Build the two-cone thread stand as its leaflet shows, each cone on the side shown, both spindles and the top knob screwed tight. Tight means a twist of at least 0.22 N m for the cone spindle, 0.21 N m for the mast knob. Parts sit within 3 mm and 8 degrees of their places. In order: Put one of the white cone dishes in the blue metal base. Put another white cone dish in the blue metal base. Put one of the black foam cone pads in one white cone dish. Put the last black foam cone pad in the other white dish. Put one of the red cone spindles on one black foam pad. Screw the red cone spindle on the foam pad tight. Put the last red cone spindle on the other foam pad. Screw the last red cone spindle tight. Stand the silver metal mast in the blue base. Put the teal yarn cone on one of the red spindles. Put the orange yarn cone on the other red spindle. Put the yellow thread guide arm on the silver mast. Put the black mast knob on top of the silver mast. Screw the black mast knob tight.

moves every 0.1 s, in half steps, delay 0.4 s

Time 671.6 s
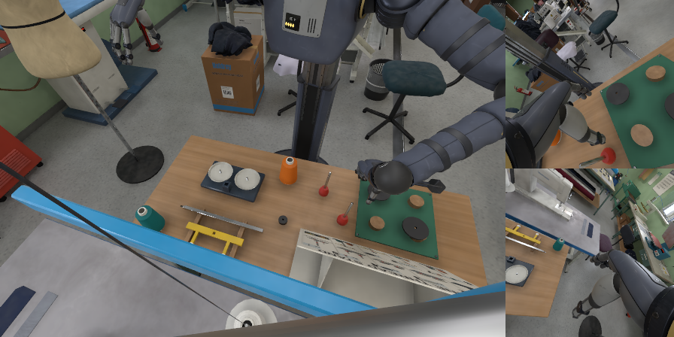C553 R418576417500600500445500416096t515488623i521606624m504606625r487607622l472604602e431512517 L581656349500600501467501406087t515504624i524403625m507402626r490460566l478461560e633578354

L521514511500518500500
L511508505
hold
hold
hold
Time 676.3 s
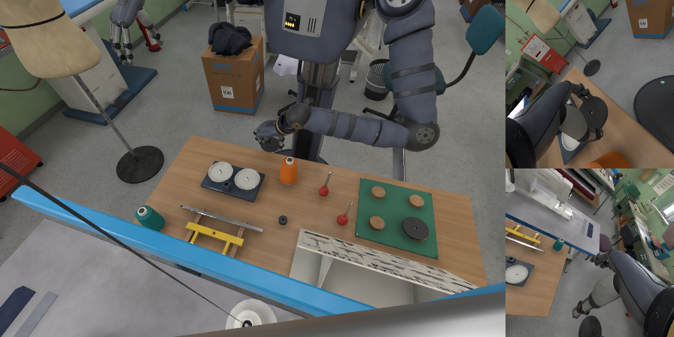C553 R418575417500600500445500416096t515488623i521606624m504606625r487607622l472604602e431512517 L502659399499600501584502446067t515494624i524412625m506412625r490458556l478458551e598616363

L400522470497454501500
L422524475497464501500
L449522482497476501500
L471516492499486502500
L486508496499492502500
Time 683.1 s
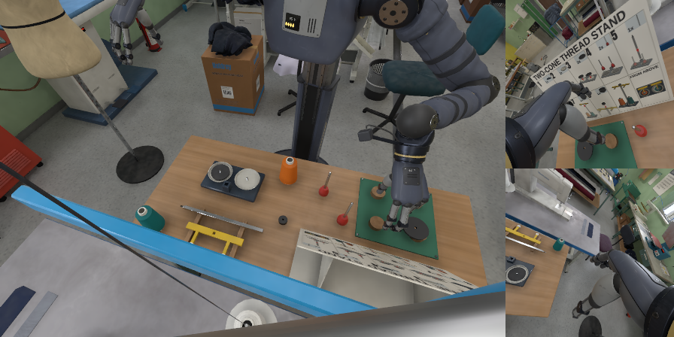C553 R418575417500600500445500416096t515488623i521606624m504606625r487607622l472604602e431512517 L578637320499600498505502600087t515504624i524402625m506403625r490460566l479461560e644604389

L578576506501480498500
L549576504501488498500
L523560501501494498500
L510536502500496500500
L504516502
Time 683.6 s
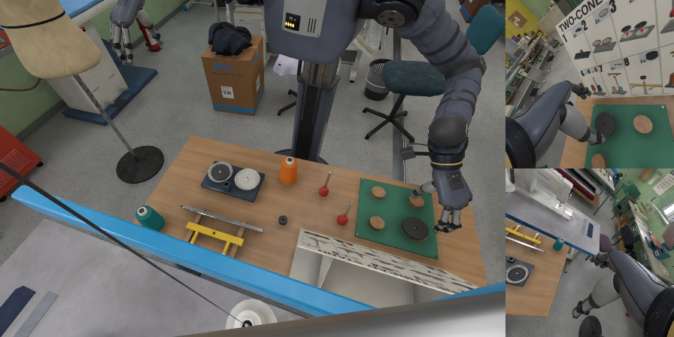C553 R418575417500600500445500416096t515488623i521606624m504606625r487607622l472604602e431512517 L610651323500600498477502597087t515504624i524402625m506403625r490460566l479461560e650604414

hold
hold
hold
hold
L500536500e494508499
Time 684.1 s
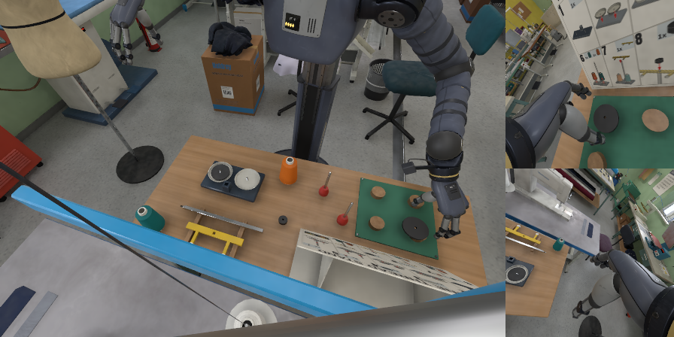C553 R418576417500600500445500416096t515488623i521606624m504606625r487607622l472604602e431512517 L615662323500600499472501596087t515504624i524402625m506403625r490460566l479461560e647608419

L500568500e483518499
L501566498
L500552500t500496500i500505500m500504500
L498534499t500495500m500505500
L500520500t500495500i500505500m500505500
L500508500t500495500i500505500m500505500
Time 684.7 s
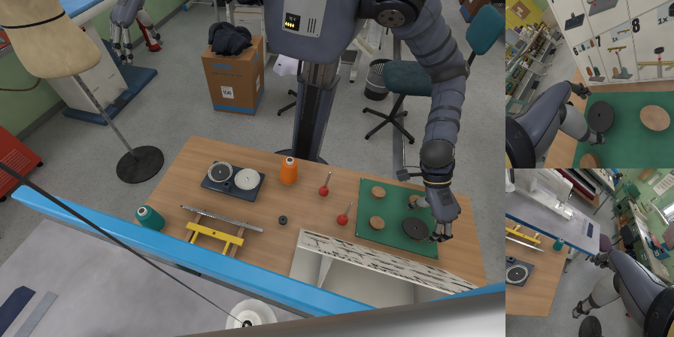C553 R418575417500600500445500416096t515488623i521606624m504606625r487607622l472604602e431512517 L615671323500600499472501596087t515504624i524402625m506403625r490460566l479461560e645610419

Lt500495500i500505500m500505500
L500500500t500495500i500505500m500505500
Lt500495500i500501500m500499500
Lt501500500i500501500m500501500
Lt501495500i499504500m500503500l500500499
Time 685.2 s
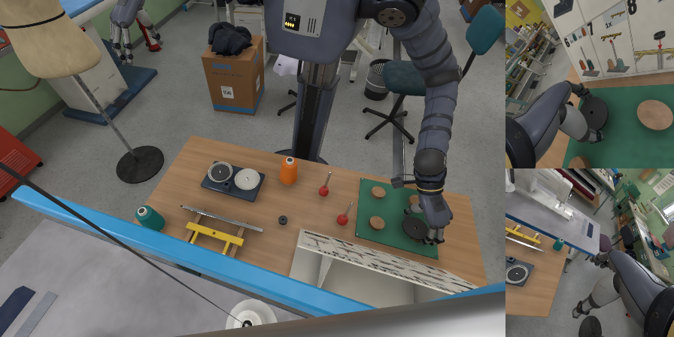C553 R418576417500600500445500416096t515488623i521606624m504606625r487607622l472604602e431512517 L615678323500600499472501596074t515498624i524410625m506409625r490460566l479461560e642613419

Lt501490500i499507500m500507499r500500497l501500497
Lt500485500i499509500m500508499
L500498500t500487500m500508499r500500497
L499484502t500486499i499511500m500509499r500500497l501500497
L499464502
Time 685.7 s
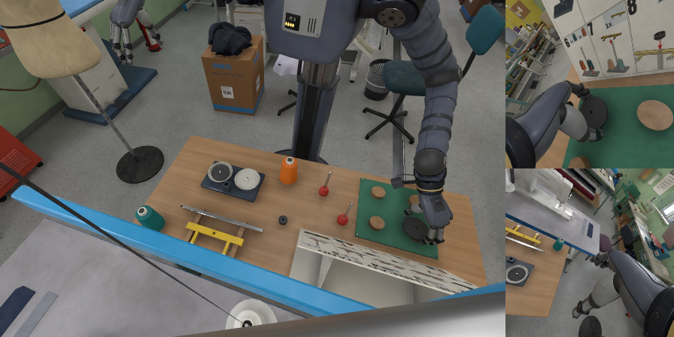C553 R418576417500600500445500416096t515488623i521606624m504606625r487607622l472604602e431512517 L615678323500600498472502596069t515494624i524411625m506410625r490460566l478461559e642613419

L500430500r500500497
L496404498t501484499i500508500m500507500r500500497l500500498e533466490
L477396497501504498500e528468475
L453400493501508498500e518478460
L420420487500514500500i499508500r500499498l500499498e502494440
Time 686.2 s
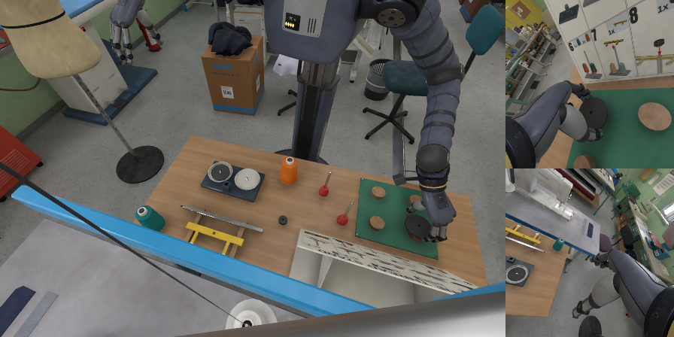C553 R418576417500600500445500416096t515488623i521606624m504606625r487607622l472604602e431512517 L615670323500600498472502596066t514494624i524413625m506413625r490460561l479461555e644610419

L395444485502518501500e488506423
L383464484502518501500e473514412
L378476484500518500500r499499499l500499499
L378484484500520500500
L379488487499520502500
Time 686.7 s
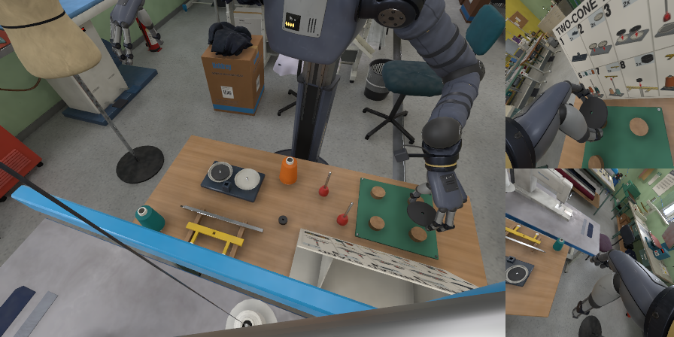C553 R418576417500600500445500416096t515488623i521606624m504606625r487607622l472604602e431512517 L601647321501600498480502598066t515494624i524413625m506412625r490460558l479460552e648606411

L379490493501520503500r500498499l500499500
L377492503502522501500
L376494514500522500500
L379496524499522502500
L384498537499522502500
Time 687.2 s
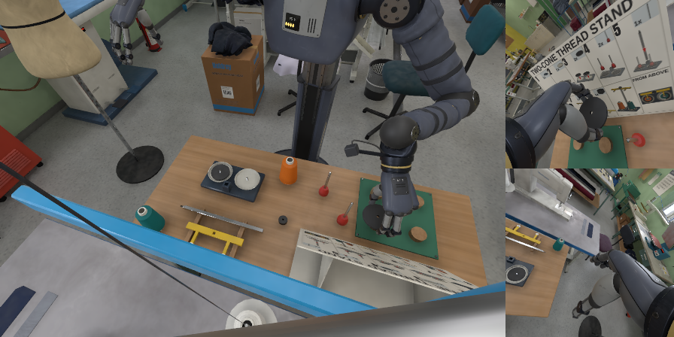C553 R418575417500600500445500416096t515488623i521606624m504606625r487607622l472604602e431512517 L568642317501600498498502600066t515494624i524413625m506412625r490459557l478459551e636612387

L388500547499522502500
L393502560501522503500
L399504572501522503500e432518501
L409506580500522500500
L414508587500522500500
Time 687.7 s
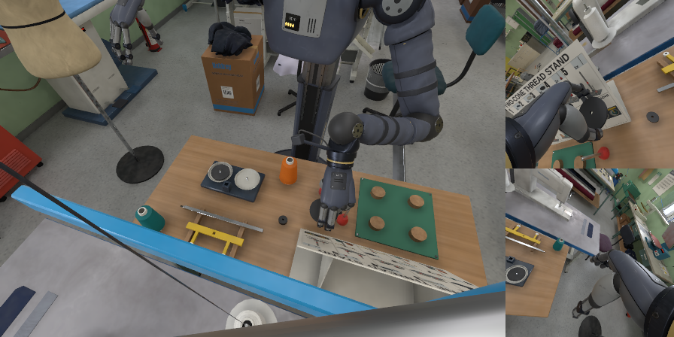C553 R418576417500600500445500416096t515488623i521606624m504606625r487607622l472604602e431512517 L534641323500600498519502598066t515494624i524413625m506412625r490457556l478458551e612621376

L418510593502520501500
L424516596502520501500
L426526594501520503500e450514529
L428536591499518502500e454512530
L436552581500516500500
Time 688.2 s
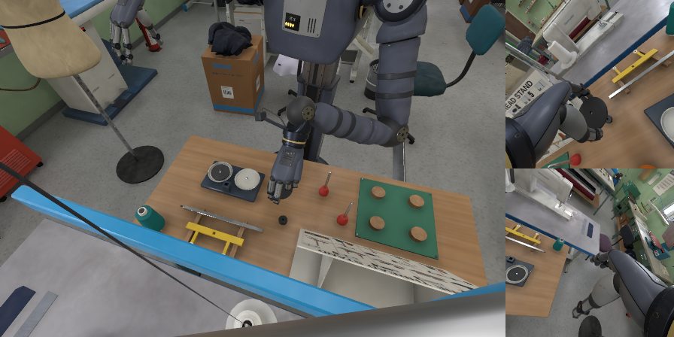C553 R418576417500600500445500416096t515488623i521606624m504606625r487607622l472604602e431512517 L507643345500600499539501592066t515494624i524413625m506412625r490457556l478458551e592627377

L445568572502514501500
L461574551502510501500
L476570529499506502500
L490552513499504502500
L498532506
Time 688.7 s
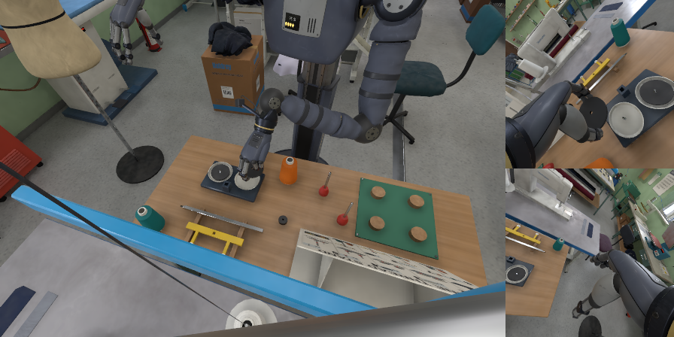C553 R418576417500600500445500416096t515488623i521606624m504606625r487607622l472604602e431512517 L487653369500600499554501584066t515494624i524413625m506412625r490457556l478458551e579631386

L502514501502500501500
L502504501
L500500500
hold
hold
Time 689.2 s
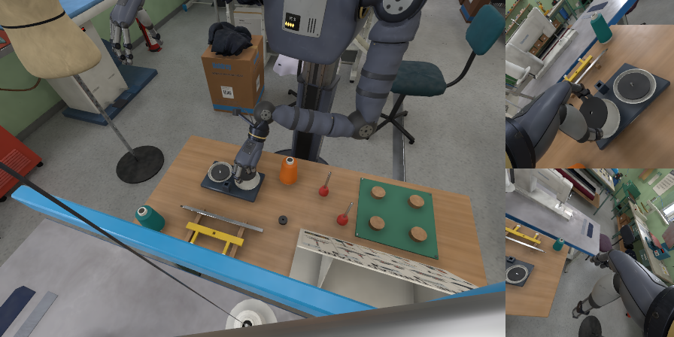C553 R418576417500600500445500416096t515488623i521606624m504606625r487607622l472604602e431512517 L483667375499600499558501582066t515494624i524413625m506412625r490457556l478458551e577633392

L500508500
L500518500498500499500e502500496
L500524500
L499526497
L500524500
L500520500
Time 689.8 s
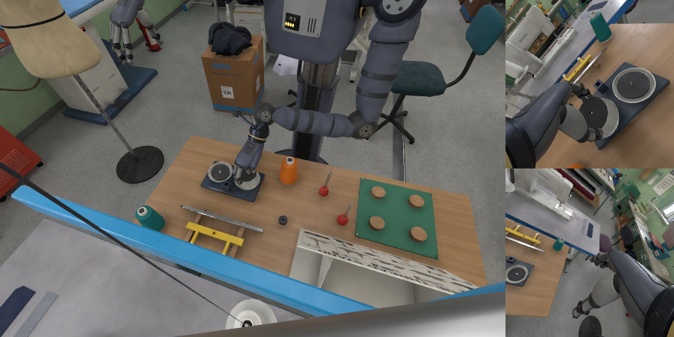C553 R418576417500600500445500416096t515488623i521606624m504606625r487607622l472604602e431512517 L482669375499600499558501582066t515494624i524413625m506412625r490457556l478458551e578633392

L500514500
L500508500
L500504500
hold
hold
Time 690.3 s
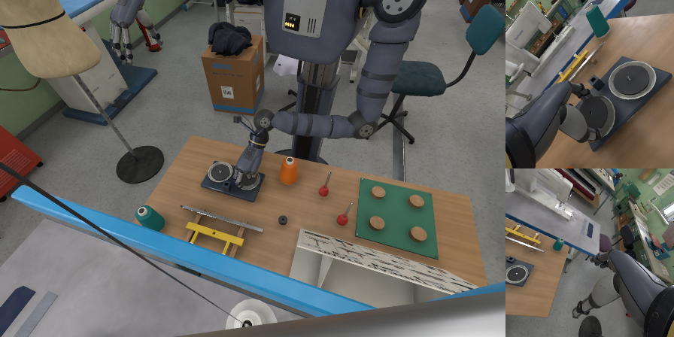C553 R418575417500600500445500416096t515488623i521606624m504606625r487607622l472604602e431512517 L482675375499600499558501582066t515494624i524413625m506412625r490457556l478458551e578633392

Lt502484500
hold
L500502500497500501500
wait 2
L500504500500500500500t502488500i499506500m500505500
Lt501496500i500502500m500502500
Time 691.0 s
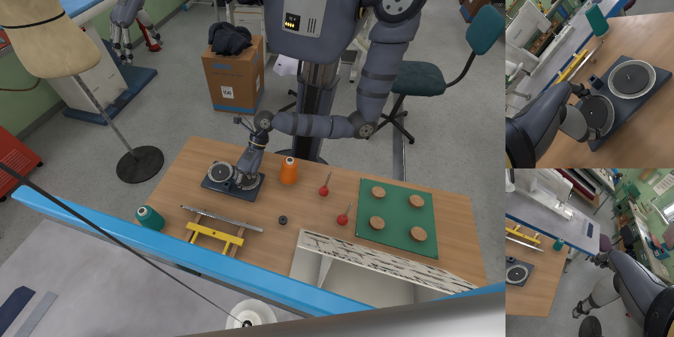C553 R418576417500600500445500416096t515488623i521606624m504606625r487607622l472604602e431512517 L482676375499600499558501582066t515494624i524413625m506412625r490457556l478458551e578633392

Lt500501500i500499500m500499500
Lt500502500i500498500m500498500
Lt500503500i500497500m500497500
Lt500504500i500496500m500495500
Lt500508500i500493500m500492500r500502504l501502502
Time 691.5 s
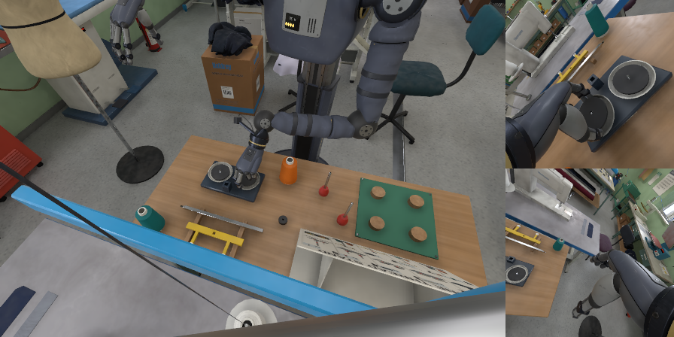C553 R418576417500600500445500416096t515488623i521606624m504606625r487607622l472604602e431512517 L482676375499600498558502582067t515494624i524412625m506412626r490457556l478458551e578633392

L501502498t501508500m500492500r500501504l501503503
L501502498t501507500m500492500r500502507l500502505
Lt501502500m500492500l500501504
Lt500498500m500491500r500500504
Lm500491500r500500502l501500502
